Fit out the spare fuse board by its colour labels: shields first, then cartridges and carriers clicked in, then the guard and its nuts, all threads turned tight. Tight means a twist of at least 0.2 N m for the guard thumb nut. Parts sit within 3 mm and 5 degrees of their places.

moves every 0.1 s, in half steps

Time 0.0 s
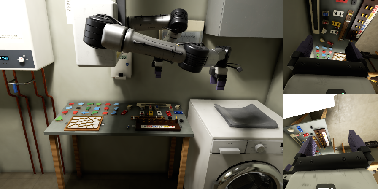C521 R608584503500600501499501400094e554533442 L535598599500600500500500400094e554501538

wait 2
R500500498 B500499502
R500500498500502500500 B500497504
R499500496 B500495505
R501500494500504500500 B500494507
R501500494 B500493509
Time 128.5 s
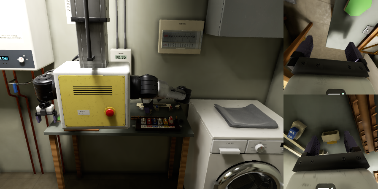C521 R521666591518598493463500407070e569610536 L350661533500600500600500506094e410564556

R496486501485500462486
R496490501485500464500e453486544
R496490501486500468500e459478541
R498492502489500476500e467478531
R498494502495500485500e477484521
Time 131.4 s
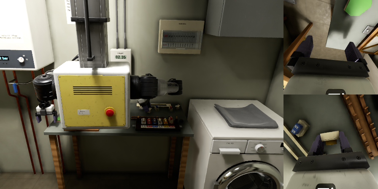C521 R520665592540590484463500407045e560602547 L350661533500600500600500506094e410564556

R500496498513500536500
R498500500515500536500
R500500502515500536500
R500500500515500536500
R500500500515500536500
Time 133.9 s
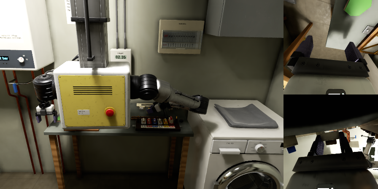C521 R520666591421553532463500407045e589614507 L350661533500600500600500506094e410564556

R498514500500500500510
R500512498
hold
hold
hold
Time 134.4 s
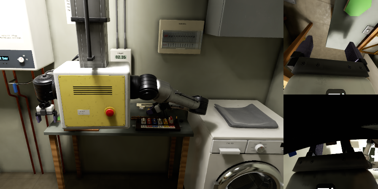C521 R520668591421553531463500407055e588615507 L350661533500600500600500506094e410564556

hold
R500498502500500498514
R500494502497500493500
R498486502495500485500
R498480500492500477500
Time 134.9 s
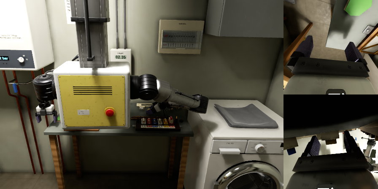C521 R520666591424558530463500407069e589612508 L350661533500600500600500506094e410564556

R500478500486500470500
R500480500485500466500
R500486502485500464500
R500492500485500464500
R500496500485500464500e487478537
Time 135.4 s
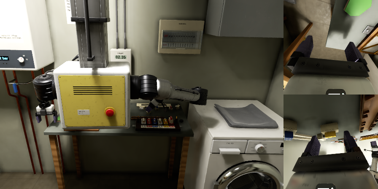C521 R520662591446581522463500407069e589603516 L350661533500600500600500506094e410564556

R500498500487500466500
R500498502487500466500
R500498500485500466500
R500496500485500466500
R500496500485500464500
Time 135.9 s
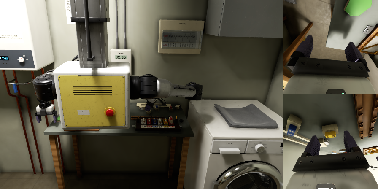C521 R520662591475596510462500407069e583600526 L350661533500600500600500506094e410564556

R500498500485500466470
R500496500488500472500
R502496498492500477500
R502498498493500485500
R500500500497500493500
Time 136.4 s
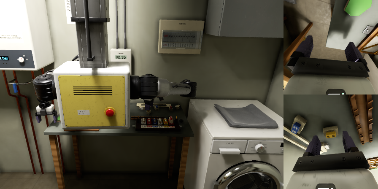C521 R520661591498600501462500407059e577599534 L350661533500600500600500506094e410564556

hold
hold
hold
hold
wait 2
R498514500
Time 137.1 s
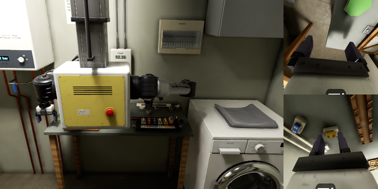C521 R520661591500600500462500407039e577599534 L350661533500600500600500506094e410564556

R498528500500498498500
R498530498
R498522500
hold
R500504500
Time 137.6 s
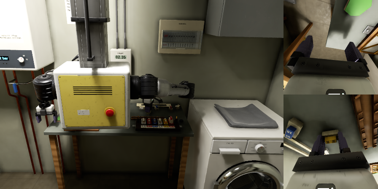C521 R520667591500600500463500407039e575602534 L350661533500600500600500506094e410564556

R500500500
R500500500500500500480
hold
hold
hold
hold
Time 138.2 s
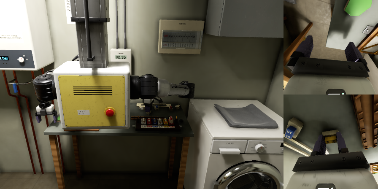C521 R520667591500600500463500407030e575602534 L350661533500600500600500506094e410564556

hold
hold
hold
R500488498
R502464498
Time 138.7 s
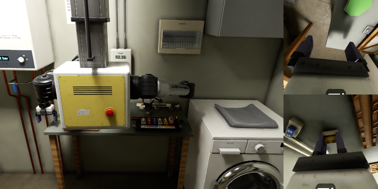C521 R520665591500600500463500407029e575601534 L350661533500600500600500506094e410564556

R508442490500498500500
R517430472498494500500
R531444447498488500500
R543470429500482500500
R551492415498478500500
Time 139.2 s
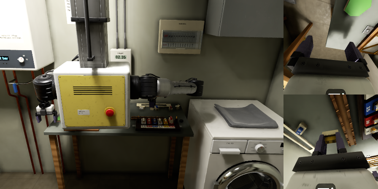C521 R526652581500600501471501404029e585594526 L350661533500600500600500506094e410564556

R552500411498478500500
R552500413498478500500
R553500414500480500500
R553500414500480500500
R551502415498480500500
